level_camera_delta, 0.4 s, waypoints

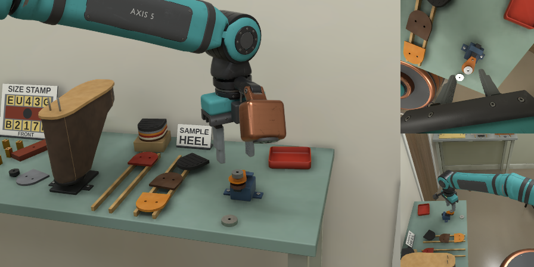R 39 419 863, 0 100 0, 93 0 36, 50. Camera 534, -3 40 92, 100 7 0

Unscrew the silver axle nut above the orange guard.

R501516500500558500482
